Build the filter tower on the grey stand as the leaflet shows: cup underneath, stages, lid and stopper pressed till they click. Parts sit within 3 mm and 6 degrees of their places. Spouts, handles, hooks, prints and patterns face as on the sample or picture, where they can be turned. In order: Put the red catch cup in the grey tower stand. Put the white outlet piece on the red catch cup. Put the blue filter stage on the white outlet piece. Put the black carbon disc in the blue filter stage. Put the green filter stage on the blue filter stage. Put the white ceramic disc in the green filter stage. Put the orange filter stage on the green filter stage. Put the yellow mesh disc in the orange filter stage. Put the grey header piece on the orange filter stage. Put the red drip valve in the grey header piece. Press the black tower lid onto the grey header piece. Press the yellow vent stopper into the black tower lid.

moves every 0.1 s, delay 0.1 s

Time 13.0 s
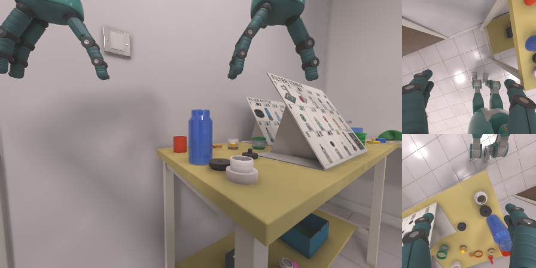C504 R530473312500600500401500486126t500425646i512574647m488574647e600430294 L431473311499600500599501515126t500575645i512426647m488426647e378430262

hold
R500498500 L500498500
R500493500e499503506 L500493500e499503505
R500486499e499503509 L501486499e498502508
R500481500e498497508 L500481500e499496507
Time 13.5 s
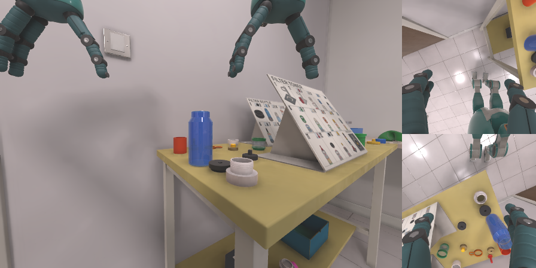C504 R530472312500600500401500487126t500425646i512574647m488574647e600433296 L432472311499600500599501515126t500575645i512426647m488426647e378433263

R500476500501500500500e497492506 L500476499e501491506
R500473499e496489505 L500473499501500500500e502489505
R500476499e497488503 L500476500e502487503
R500481500e498487502 L500481500e502486502
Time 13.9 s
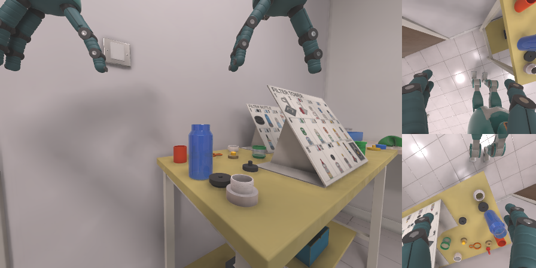C504 R530470311500600501401500487126t500425646i512574647m488574647e598437297 L432470310499600501599500515126t500575645i512426647m488426647e378437264

R500480500e498485501 L500479500e502485502
R500478500e498483500 L500477500e502483501
R500477499e498482499 L500477499e502482500
R500478499501500500500e498482498 L500478499e502481499
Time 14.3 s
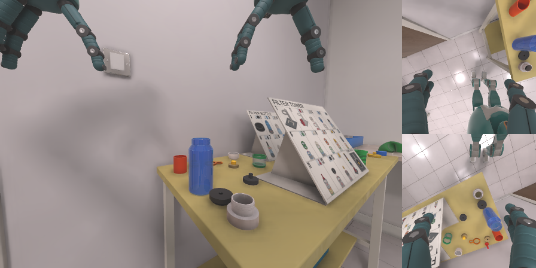C504 R530470309500600501401500487126t500425646i512574647m488574647e598440296 L432470308500600501599500515126t500575645i512426647m488426647e379440263

R500479500e498483498 L500479500e503481499
R500478500e498483498 L500479500501500501500e503482498
R500479500e498483497 L500480500e503482498
R500481500e498483496 L500481500500500500500e504481498
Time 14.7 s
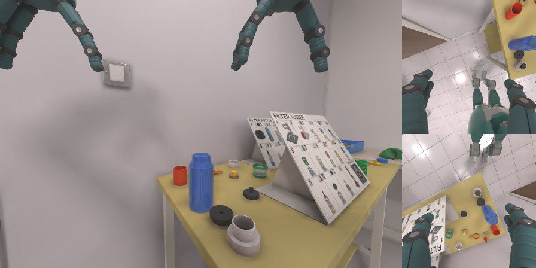C504 R531471308500600502401500487126t500425646i512574647m488574647e597444293 L432472307499600502599501515126t500575645i512426647m488426647e381443261

R500483501e498485495 L500483500e504483496
R499489501499500500500e498487494 L500489501499500500500e504485496
R499496502498500500500e498496497 L500496502499500500500e504494500
R500503502e497506502 L500503502498500500500e502504503
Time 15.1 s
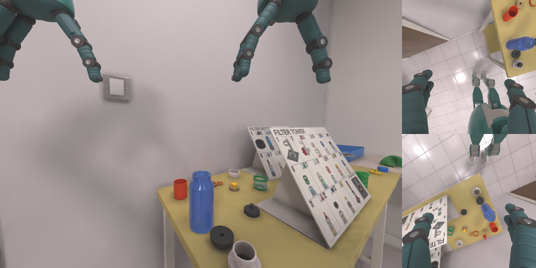C504 R531478307500600501401500487126t500425646i512574647m488574647e596450290 L432478306499600501599501515126t500575645i512426647m488426647e383449259

L499505502
hold
R500497499
hold
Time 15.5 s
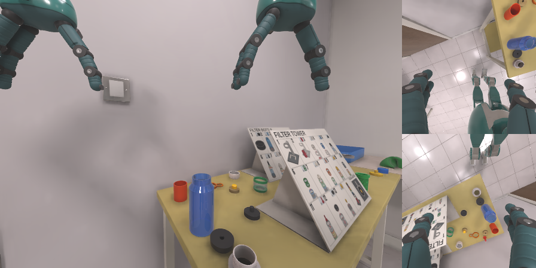C504 R531479307500600500401500487126t500425646i512574647m488574647e596452291 L432479306499600499599501515126t500575645i512426647m488426647e383450260

B500500502
B503498512
B508495529
B513493545
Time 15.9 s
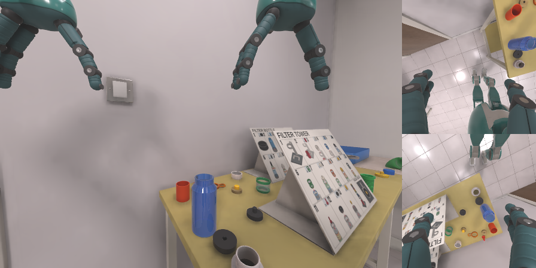C503 R530479307500600501401500487126t500425646i512574647m488574647e596452291 L432479306499600499599501515126t500575645i512426647m488426647e383450260

B517492557
B518491563
B518491563
B516492557
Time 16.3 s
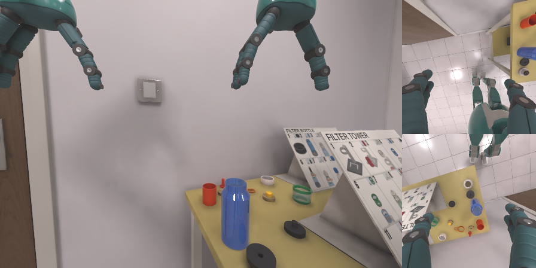C504 R530479307500600500401500487126t500425646i512574647m488574647e596452291 L432479306499600499599501515126t500575645i512426647m488426647e383450259

B513493546
B508495531
B503498514
hold
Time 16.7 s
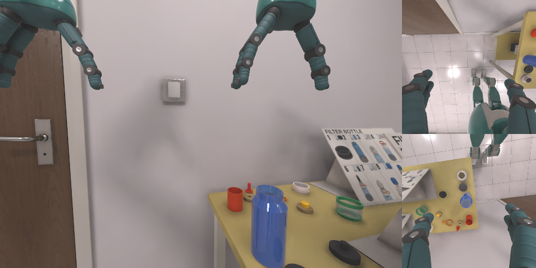C504 R531479307500600500401500487126t500425646i512574647m488574647e596451290 L432479306499600499599501515126t500575645i512426647m488426647e383450259

hold
hold
hold
R500505507500502500500t500503500i500497500m500497500e502497498 Lt500497500i500503500m500503500
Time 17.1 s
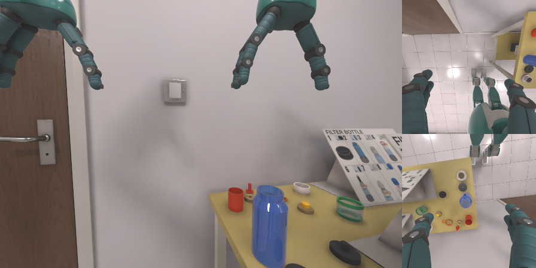C504 R530479307500600500401500487126t500425646i512574647m488574647e596452291 L432479306499600499599501515126t500575645i512426647m488426647e383450259

R500511513500505500500t500512500i500489500m500489500e502494497 Lt500488500i500512500m500512500
R499519521500508500500i500488500m500488500e502494497 Lt500488500i500512500m500512500
R499528529500510500500t500510499i500489499m500489499e500494498 Lt500489500i500511500m500511500
R499533534500512500500t500507499i500490499m500490499e497501502 Lt500493500i500511500m500511500
